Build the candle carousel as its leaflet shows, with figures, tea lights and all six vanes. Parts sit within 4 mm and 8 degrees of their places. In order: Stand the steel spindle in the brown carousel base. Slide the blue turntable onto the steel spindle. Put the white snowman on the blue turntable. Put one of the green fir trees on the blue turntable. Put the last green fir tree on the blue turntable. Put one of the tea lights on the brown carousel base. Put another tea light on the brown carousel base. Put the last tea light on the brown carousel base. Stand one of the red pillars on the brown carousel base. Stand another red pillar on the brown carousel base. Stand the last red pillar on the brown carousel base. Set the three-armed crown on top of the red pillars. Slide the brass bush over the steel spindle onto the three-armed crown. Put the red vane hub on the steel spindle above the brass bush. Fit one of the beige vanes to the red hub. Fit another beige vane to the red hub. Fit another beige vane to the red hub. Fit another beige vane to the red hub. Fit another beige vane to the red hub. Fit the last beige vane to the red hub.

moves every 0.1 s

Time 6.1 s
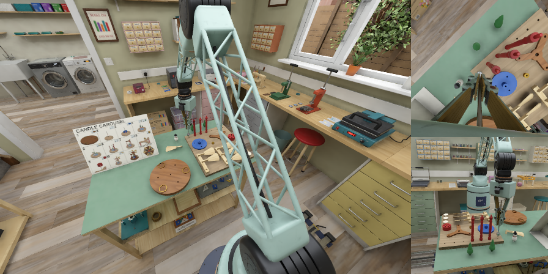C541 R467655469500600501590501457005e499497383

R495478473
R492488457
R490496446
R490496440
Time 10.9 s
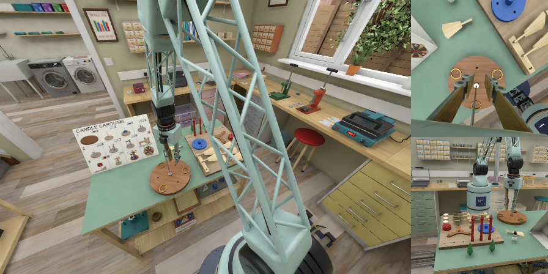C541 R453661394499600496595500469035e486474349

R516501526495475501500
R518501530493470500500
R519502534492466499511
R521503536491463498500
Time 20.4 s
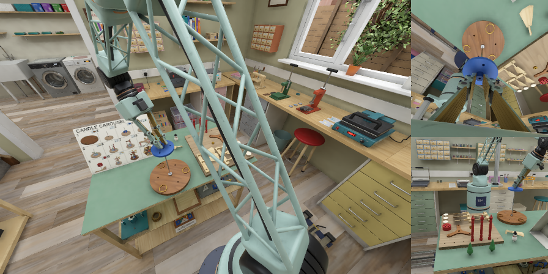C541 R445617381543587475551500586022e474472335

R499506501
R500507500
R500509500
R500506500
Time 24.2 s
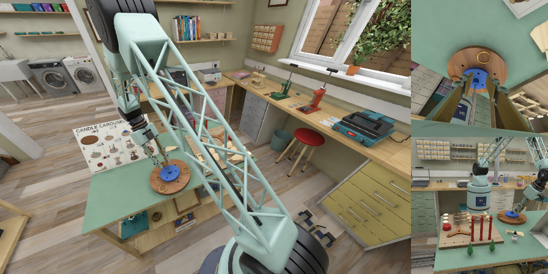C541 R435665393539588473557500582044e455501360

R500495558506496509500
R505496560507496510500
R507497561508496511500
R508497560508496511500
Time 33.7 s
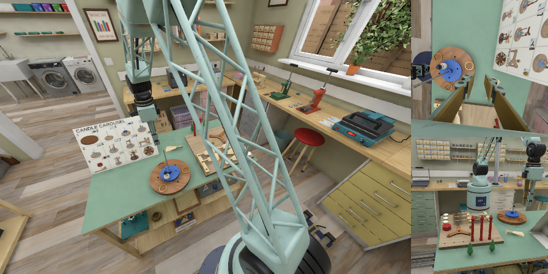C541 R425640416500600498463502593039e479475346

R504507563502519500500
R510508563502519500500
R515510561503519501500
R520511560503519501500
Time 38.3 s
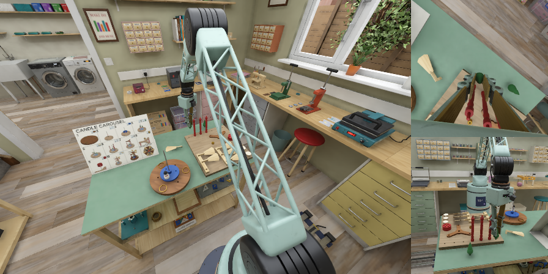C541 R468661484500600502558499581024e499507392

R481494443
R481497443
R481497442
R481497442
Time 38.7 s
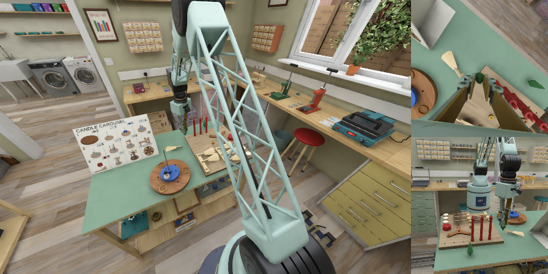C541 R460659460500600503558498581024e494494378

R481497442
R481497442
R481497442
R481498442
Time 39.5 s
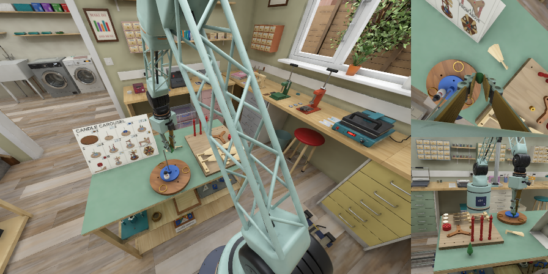C541 R443656410500600503558498581024e483476351

R482499446
R485504455
R488510465
R493514481
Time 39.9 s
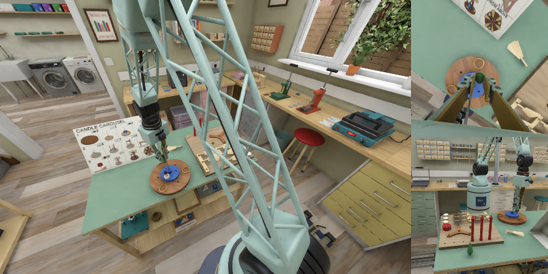C541 R437657391501600502558498582024e477473341

R497514492
R500510499
hold
hold
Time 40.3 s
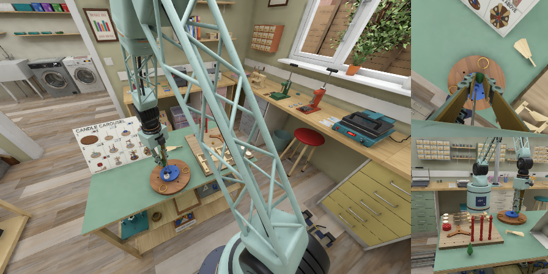C541 R436661389500600500558500582024e475475343

hold
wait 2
R504501497
R507502494501500500500
R507503494
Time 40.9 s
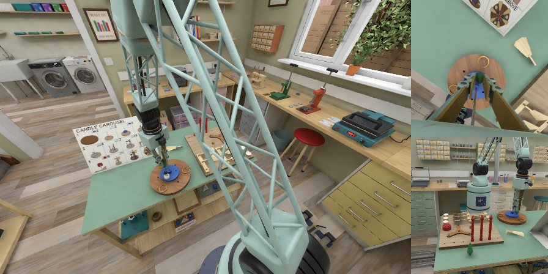C541 R437662388500600501558499581024e476475343

R504503496
R502504498
R501505499
R500508500
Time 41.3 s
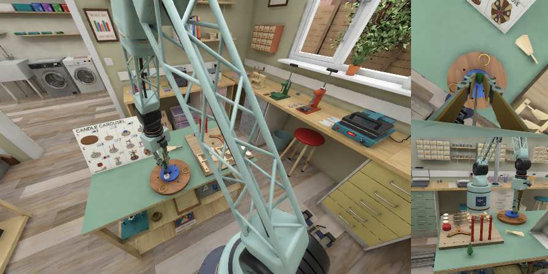C541 R439664386500600501558499582024e475475343

R500510501
R500507500
R500503500
hold
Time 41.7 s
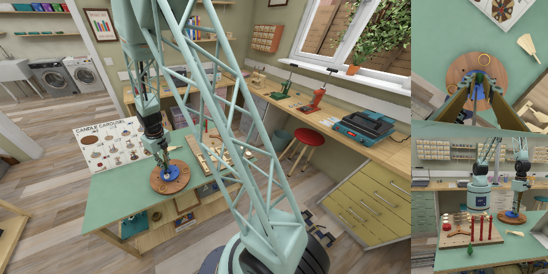C541 R438666387500600501558499582024e474477345

hold
R500500500500500500519
hold
hold
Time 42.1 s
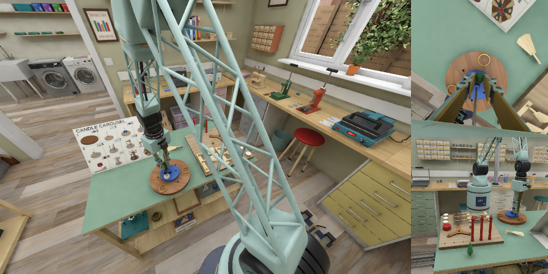C541 R438666387500600501558499582033e474477345

hold
hold
hold
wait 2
R496494503
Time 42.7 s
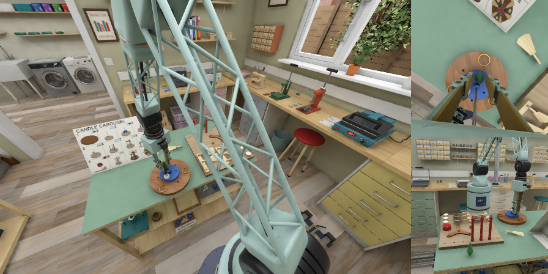C541 R438666387500600501558499582043e474477345

R491486506
R485476512
R482469520
R484465532
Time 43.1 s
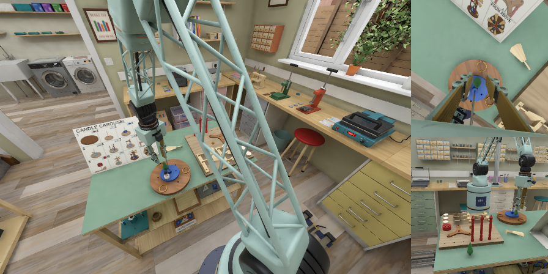C541 R433657392500600502558499582043e476474342

R490466543
R501476553
R511487557
R520498558
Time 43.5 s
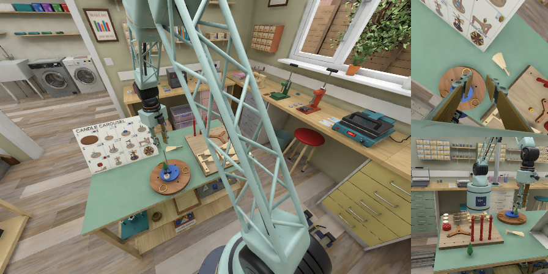C541 R434646415500600500558500582043e481475348

R525502557501500500506
R527504556
R527505556
R527505556
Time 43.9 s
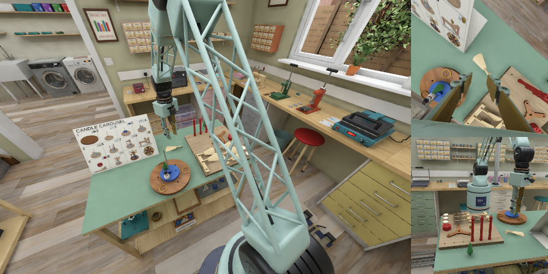C541 R445647439500600499558501582049e487482362

R527504557
R528504556
R527505556
R527505557
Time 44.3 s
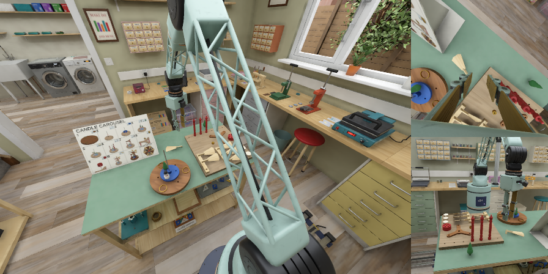C541 R457649462500600499558501582049e493491375

R527505556
R527504556502500500500
R527505556
R527506556
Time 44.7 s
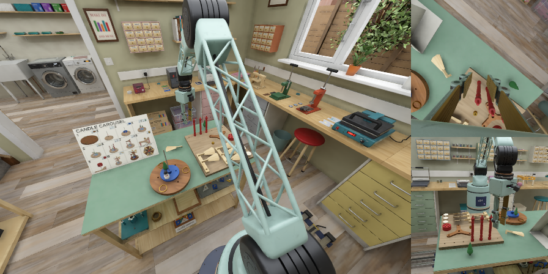C541 R468650486500600498558501582049e500503389

R527505556
R528505556
R529507554
R535511546
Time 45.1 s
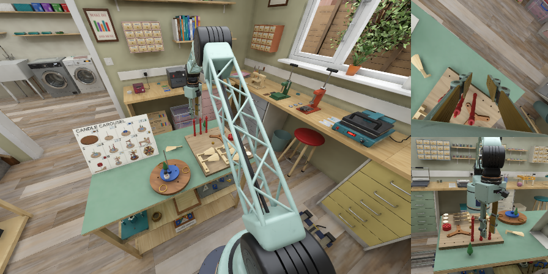C541 R480652508500600498558502582049e506520403

R540515534
R542517515
R539517500
R528512492
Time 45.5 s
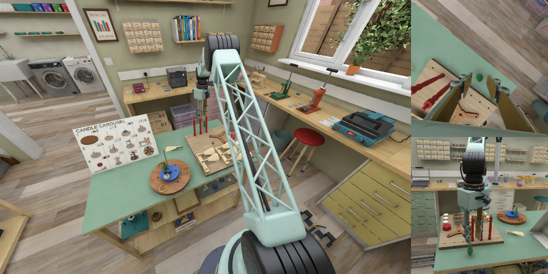C541 R497659513499600499558501582049e515526408

R517508492
R507504495
hold
hold
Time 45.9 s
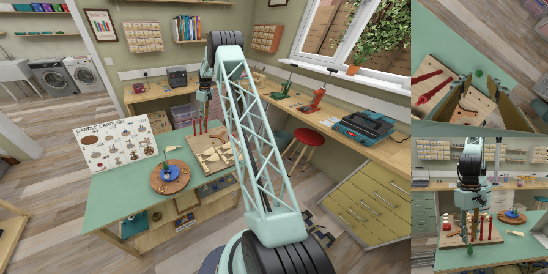C541 R500660512500600501558500582049e518523407

hold
R500500500
hold
R500502500
R500507499
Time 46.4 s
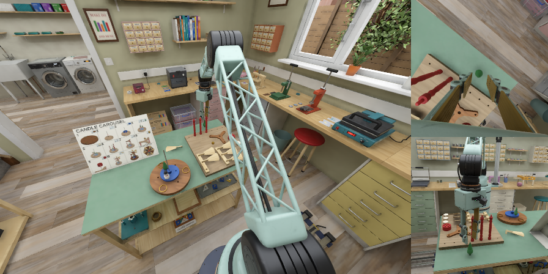C541 R500661512500600501558499582049e518523407

R500513499
R500519499
R500523500
R500525500
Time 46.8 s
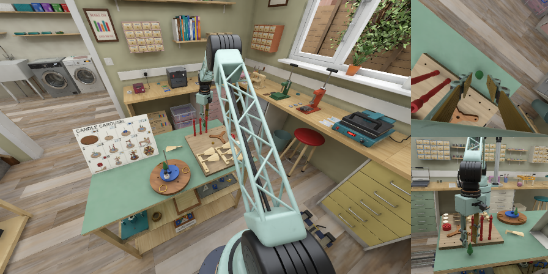C541 R500668511500600500558500582049e517527409

R500521499500500500500
R500515499
R500508500
hold
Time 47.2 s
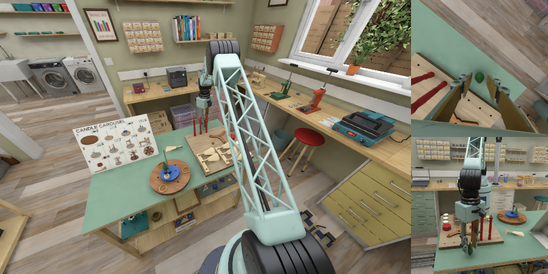C541 R500675511500600500558500582049e517530411

hold
R500500500500500500467
hold
hold
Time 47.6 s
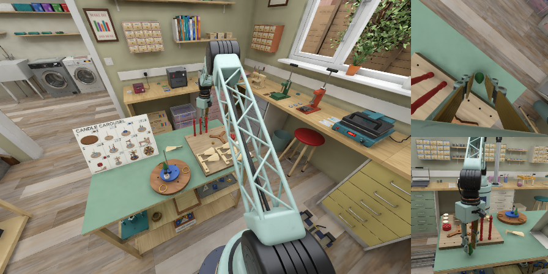C541 R500675511500600500558500582030e517530411

hold
hold
hold
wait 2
R500492500
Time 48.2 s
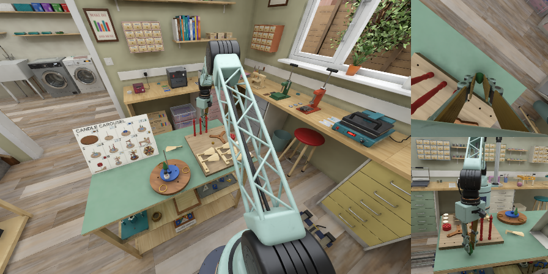C541 R500675511500600500558500582024e517530411

R500481500
R500466499
R499456497
R498446494499499500500
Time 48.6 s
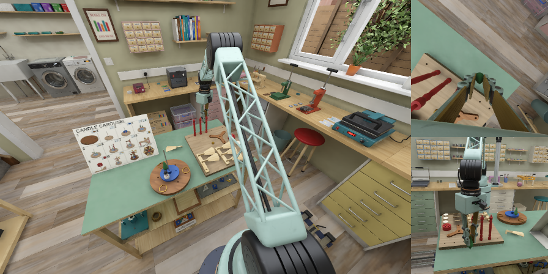C541 R500662511500600501558499582024e518523407

R496440491499498500500
R494439486499497500500
R492442480498496500500
R490447472498495499500
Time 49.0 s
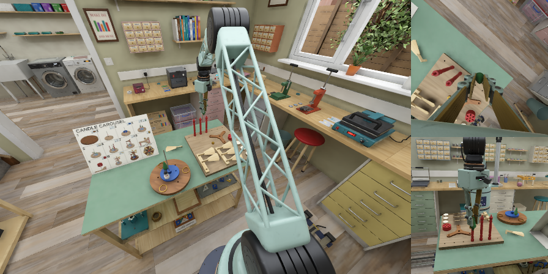C541 R497637505499600502554499584024e518507396

R487452464498494499500
R484462455498492499500
R481472448498490500500
R479485444497489500500
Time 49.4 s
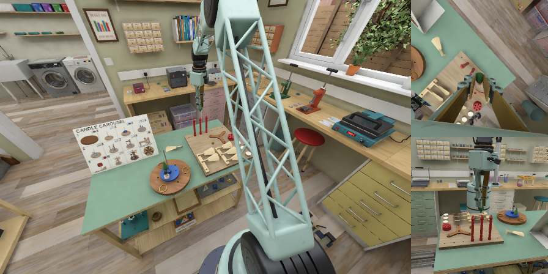C541 R491621487500600503544498590024e515488379

R479494441497489500500
R478505442497489500500
R478511441497489500500
R479516442497489500500
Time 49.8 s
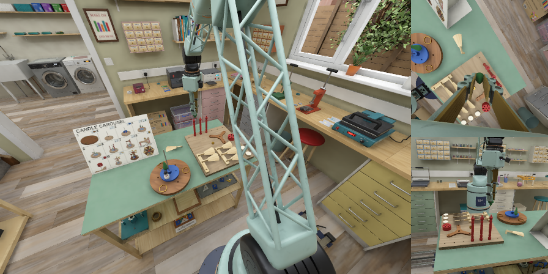C541 R481621462500600502529498596024e511475364

R479520443498489500500
R480523445498489500500
R480524445498489500500
R480524445498490500500
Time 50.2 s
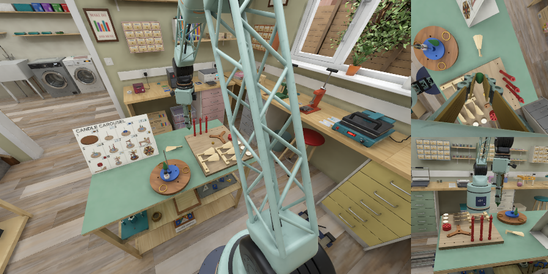C541 R472630438501600502513498599024e506469353

R480524445498490501500
R480523445498490501500
R480524445498489501500
R479524445498489500500
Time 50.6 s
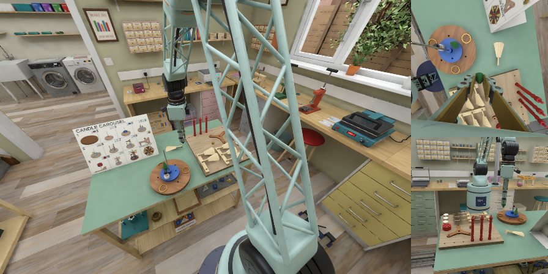C541 R465639418500600502500498600024e500467345

R479524445498490500500
R480524445498490501500
R481524447498490501500
R483526455498491501500
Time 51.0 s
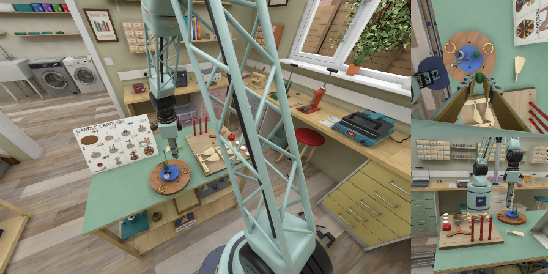C541 R455651392501600502483498598024e490466339

R487527465497493501500
R493524480497495501500
R497518492
R499509498
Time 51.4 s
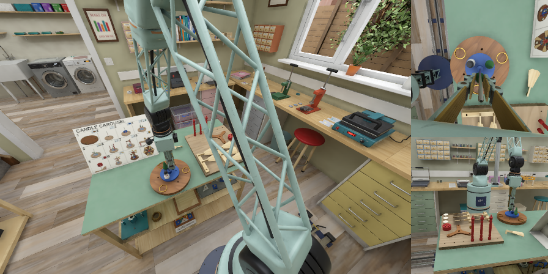C541 R451660382501600500475500597024e483470341

R500503500
hold
hold
hold
hold
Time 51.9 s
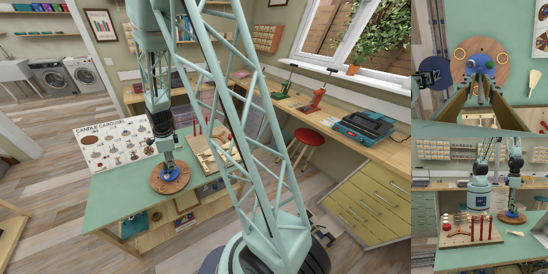C541 R451661382500600500475500597024e483471341

R505502502
R510503503501500500500
R510504504
R507503502
